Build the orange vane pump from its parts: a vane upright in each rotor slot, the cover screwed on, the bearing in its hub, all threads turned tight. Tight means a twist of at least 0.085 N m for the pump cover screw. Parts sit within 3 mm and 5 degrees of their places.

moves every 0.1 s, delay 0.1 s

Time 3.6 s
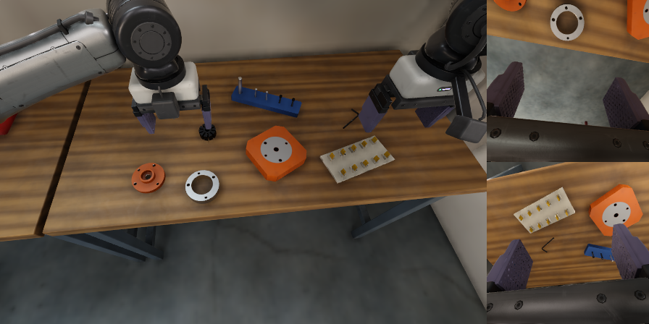C560 R562581316500600500401500490094e628548269 L467589321500600500599500510094e398555279 E494560

hold
B500501503
B500504512
B500508525
B500512538
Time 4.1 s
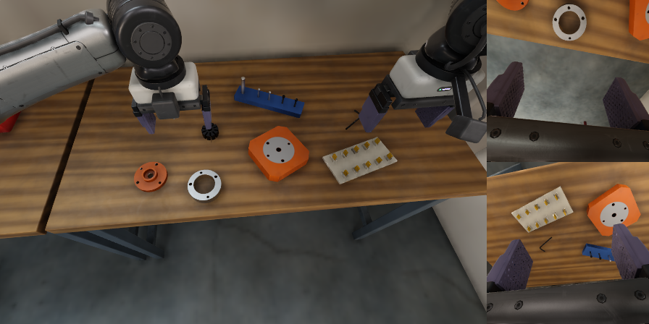C560 R563581316500600500401500490094e628548269 L468589321500600500599500510094e398555279 E494560

B501516549
B501519559
B502522567
B503524574
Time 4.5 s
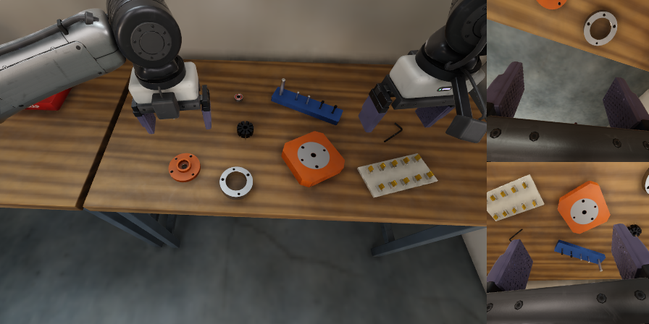C560 R562581316500600500401500490094e628548269 L467589321500600500599500510094e398555279 E494560

B505526579
B507526581
B509526581
B509525579
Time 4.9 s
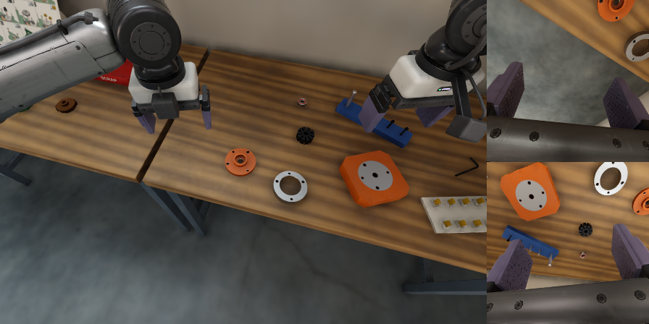C560 R562581316500600500401500490094e628548269 L467589321500600500599500510094e398555279 E494560

B510524576
B511521571
B511517563
B509514553
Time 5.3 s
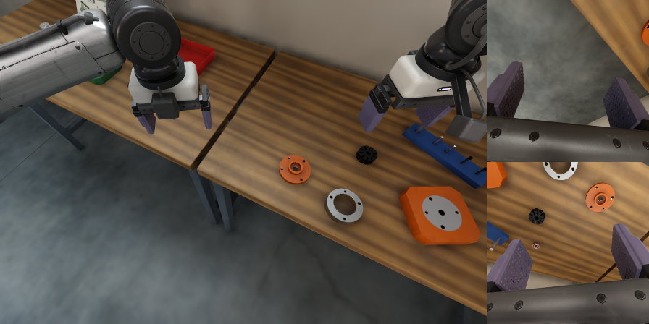C560 R562581316500600500401500490094e628548269 L467589321500600500599500510094e398555279 E494560

B508511542
B506508531
B504504518
hold
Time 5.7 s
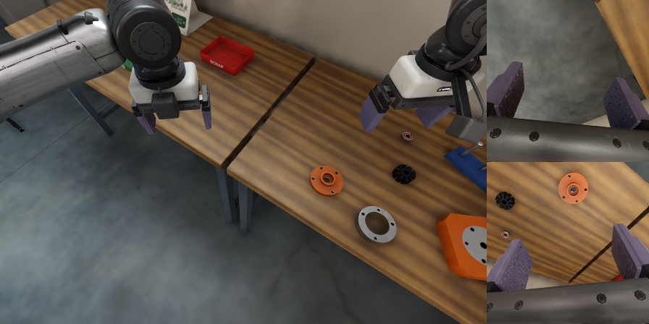C560 R562581316500600500401500490094e628548269 L467589321500600500599500510094e398555279 E494560

hold
hold
hold
hold
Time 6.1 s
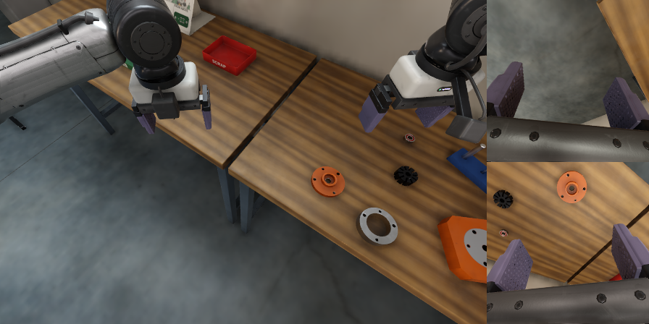C560 R562581316500600500401500490094e628548269 L467589321500600500599500510094e398555279 E494560

hold
hold
hold
E488497
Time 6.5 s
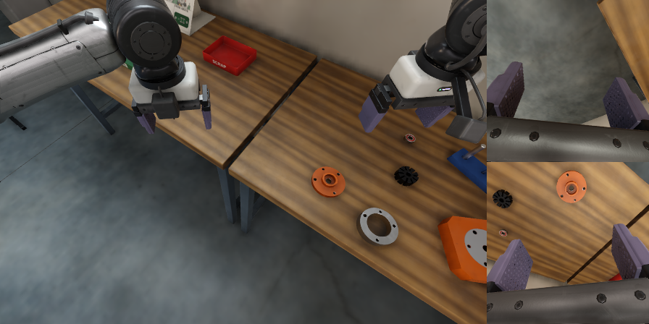C560 R562581316500600500401500490094e628548269 L467589321500600500599500510094e398555279 E494560

E464490
E431480
E397470
E370462
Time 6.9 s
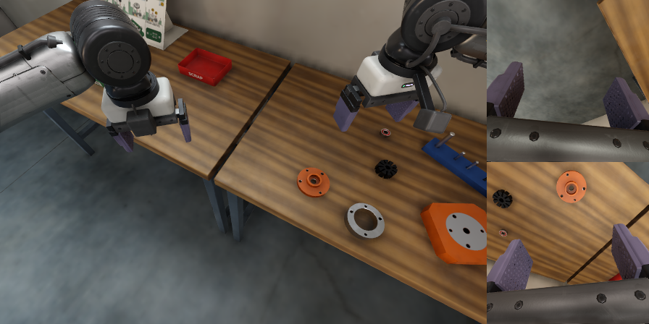C556 R543582327500600500405500468094e617549296 L449590311500600500595500532094e390556256 E481557

E352457
E346455
E352457
E370462
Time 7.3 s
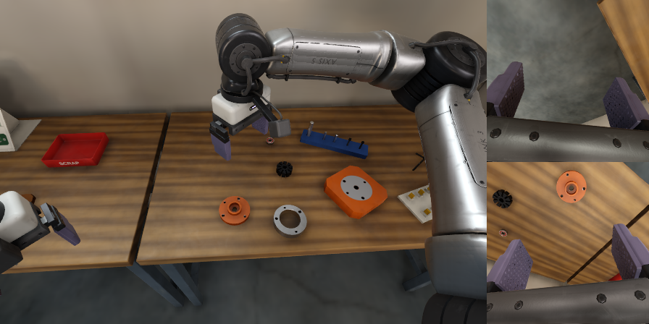C546 R480586334500600500441500419094e559552352 L413593267500600500559500581094e397559188 E446546

E399470
E435481
hold
hold
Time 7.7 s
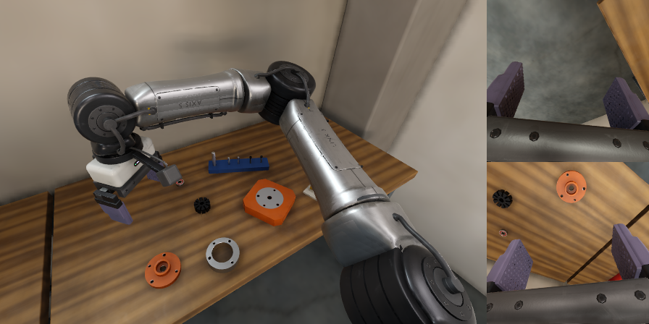C540 R446588321500600500472500404094e514554365 L406595235500600500528500596094e418561155 E426540

hold
hold
hold
hold
R501504510500504500460
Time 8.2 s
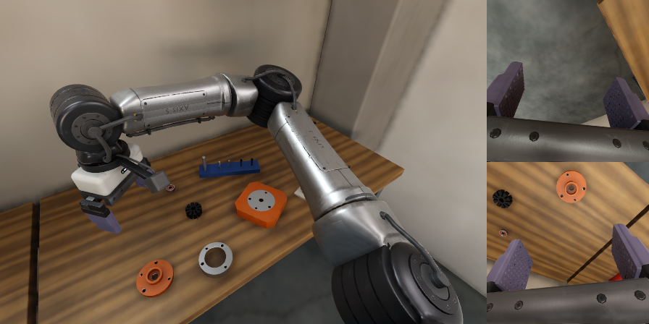C540 R444588321500600500474500404094e512554365 L406595234500600500526500597094e419561154 E425540

R502509521500508501460
R504515534500513501460 L500500501
R505519542501517501500
R506521548501519501460
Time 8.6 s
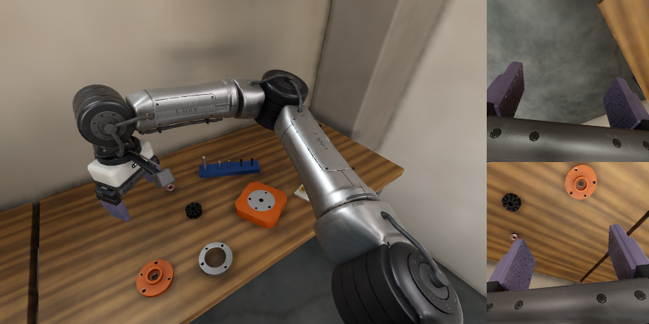C540 R446593333499600500458500409078e519559368 L406595234500600500526500597094e419561154 E425540

R506521548501519501460
R506521548501519501463e522511506
R506521548501519501500e521510505
R506521548501520501500e518510504
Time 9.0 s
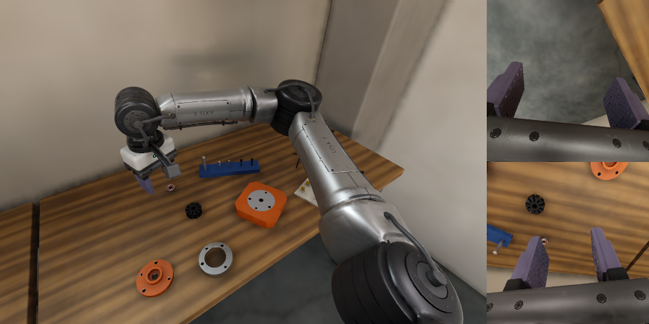C540 R448602353498600502435500424042e528565371 L406595234500600500526500597094e419561154 E425540

R506521549501520501500
R505521548502519501500
R506521548502519501500
R506521548502519501500
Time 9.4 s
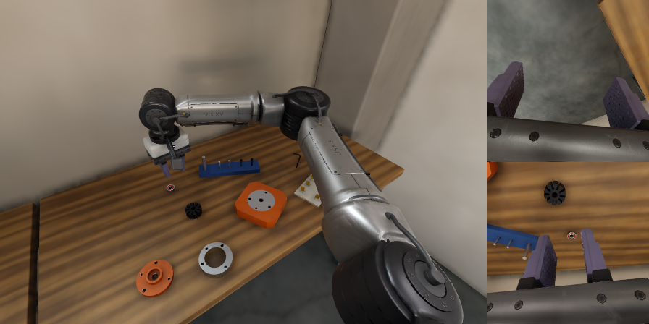C540 R451611373497600504416500445032e533569372 L406595234500600500526500597094e419561154 E425540

R506521548501519501500
R505521548502519501500
R506520548502519501500
R505520548502519501500e493503500
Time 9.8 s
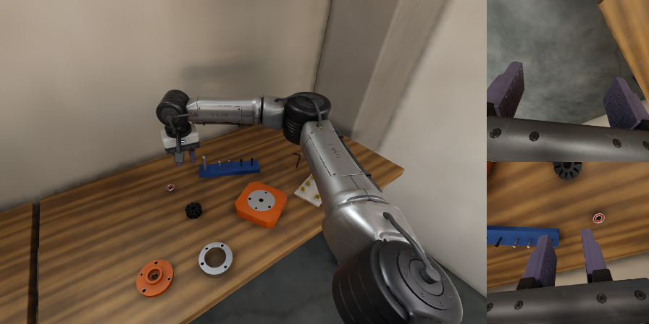C540 R453619393498600506405500470032e534572373 L406595234500600500526500597094e419561154 E425540

R506521548502520500500e490501499
R505521548502519500500
R505521548502519500500
R505520547502519501500
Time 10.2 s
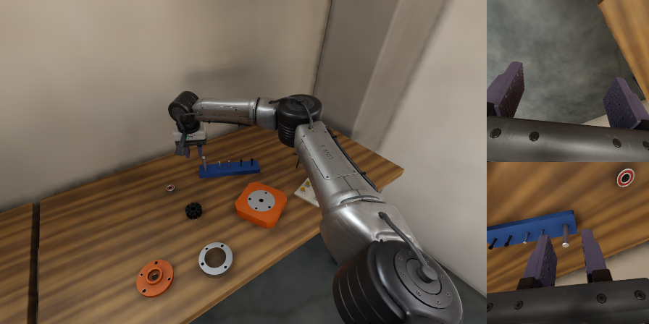C540 R456628413500600508400501497032e528574372 L406596234500600500526500597094e419561154 E425540

R505519545502518501500
R504516537502514500500
R502511525501510500500
R500506512501506500500
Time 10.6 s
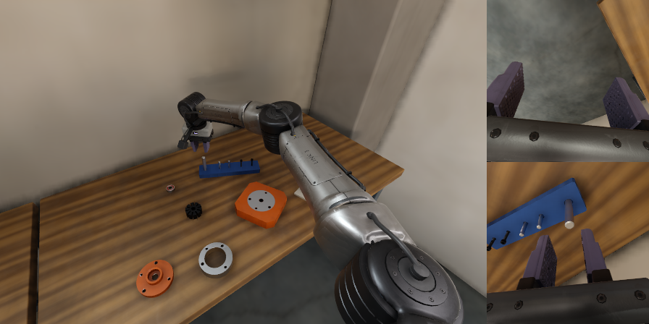C540 R458635428502599510402500518032e518577370 L406596234500600500526500597094e419561154 E425540

R499502504
hold
hold
R499509500
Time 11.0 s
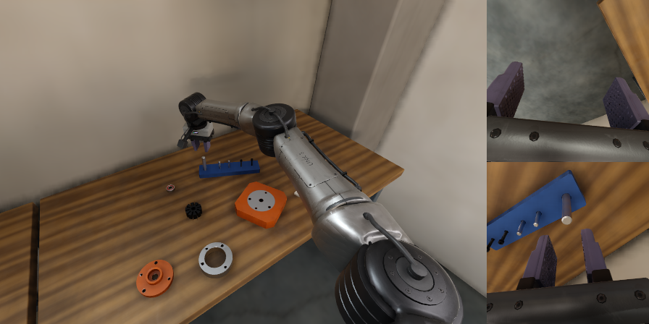C540 R458635429502599511402500520032e517578370 L406596234500600500526500597094e419561154 E425540

R499518500
R500522499
R500521498
R500518500 L500500500
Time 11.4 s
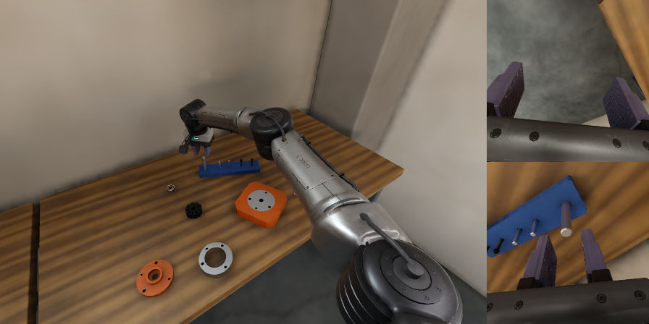C540 R458643429502599511402500520032e516581369 L406596234500600500526500597094e419561154 E425540

R500516500
R500515500
R499514499
R499509500
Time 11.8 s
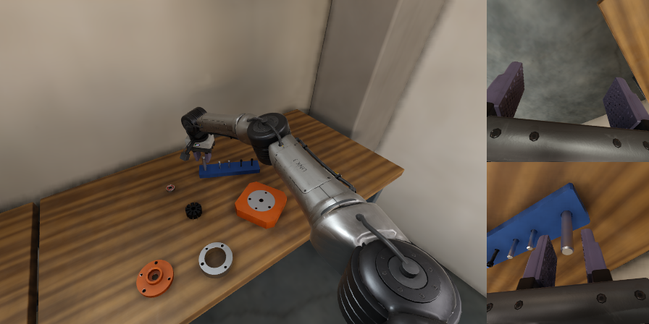C540 R458650429502599511402500520032e514584369 L406596234500600500526500597094e419561154 E425540

R500503500
hold
R501500500500500500468
hold
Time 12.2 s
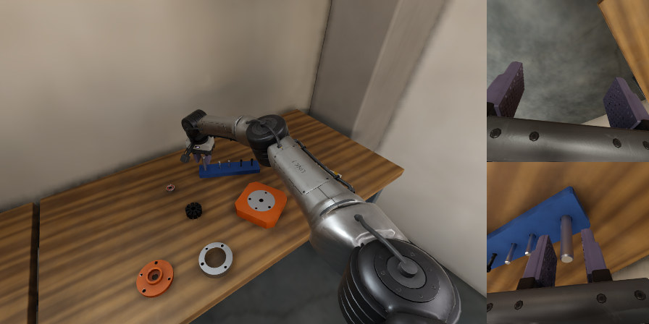C540 R458650429502599511402500520032e514585369 L406596234500600500526500597094e419561154 E425540

hold
hold
hold
hold
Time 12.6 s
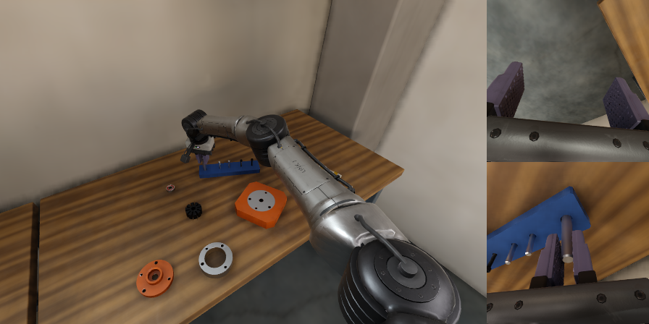C540 R458650429502599511402500520013e514585369 L406596234500600500526500597094e419561154 E425540

hold
hold
R500489500
R501478500
R507476495500503500500
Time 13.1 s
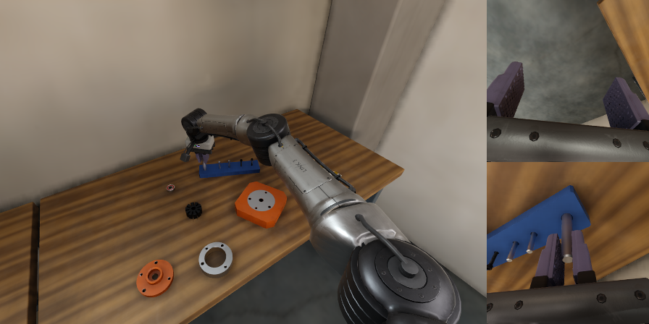C540 R458646429502599511402500520013e515583369 L406596234500600500526500597094e419561154 E425540

R516482488500507500500
R528489478499512500500
R536493471499516500500
R540496467499518500500
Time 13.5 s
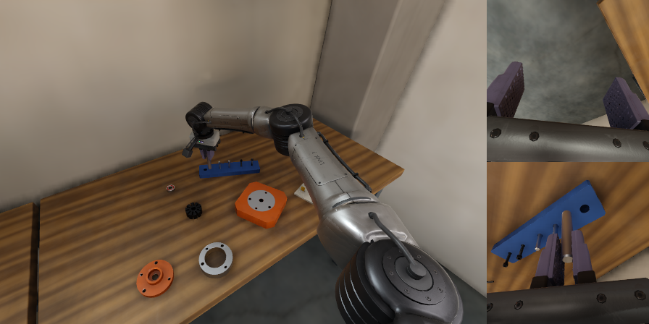C540 R468641421504599510406500535013e533578373 L406596234500600500526500597094e419561154 E425540

R541497467500519500500
R541497467500519500500
R541497467499519500500
R541497467499519500500
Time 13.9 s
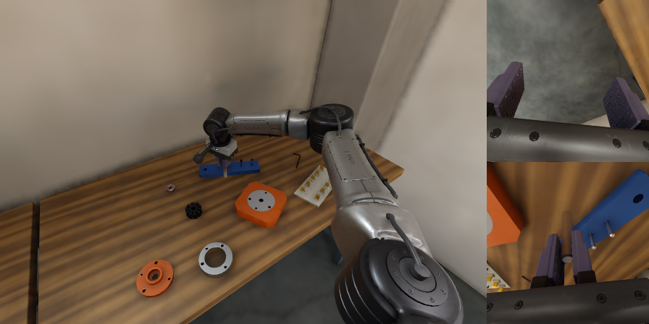C540 R485639407506599509419499558013e556579372 L406596234500600500526500597094e419561154 E425540

R541497467499519500500e547508488
R541497467499519500500e546511486
R541497467499518500500e545513484
R539499468500518499500
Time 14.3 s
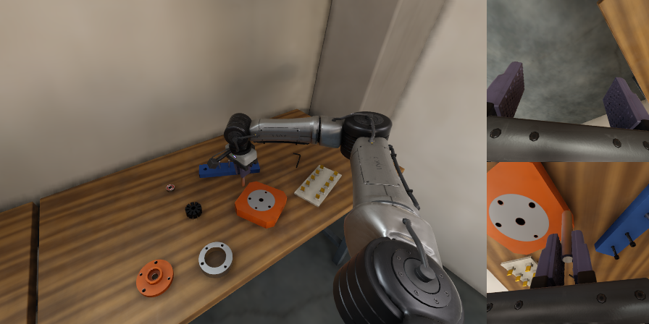C540 R501638394507599507437499578013e576583367 L406595234500600500526500597094e419561154 E425540

R536501471500517499500
R526505479499512500500
R516508488499507500500
R506506495
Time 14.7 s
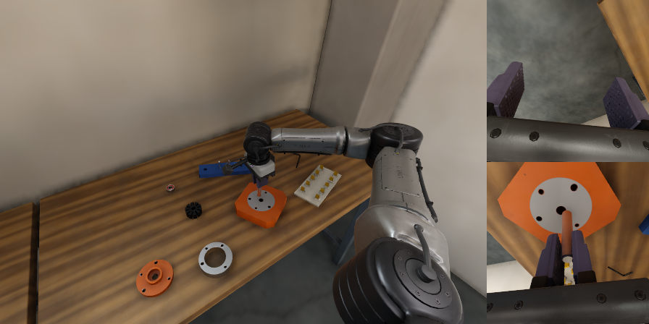C540 R512640385509599505451500587013e587585361 L406596234500600500526500597094e419561154 E425540

hold
R500500500
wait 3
R500503500
R501507499
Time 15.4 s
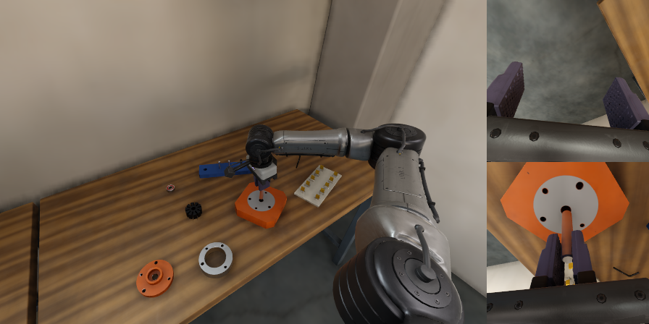C540 R513641384509599505452500588013e587585361 L406596234500600500526500597094e419561154 E425540

R501509499
R500509500
R500513500
R500515500
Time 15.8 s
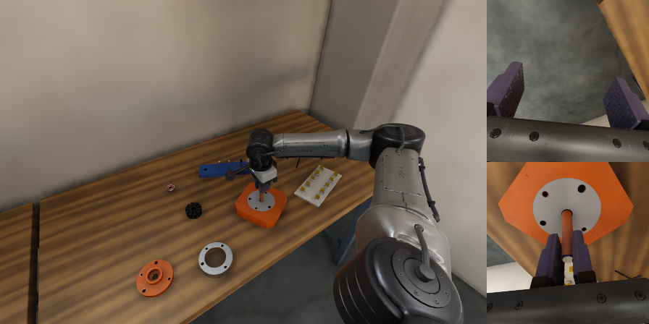C540 R513644384509599505452500588013e587585361 L406596234500600500526500597094e419561154 E425540

R500511500
hold
hold
R500500500500501500510
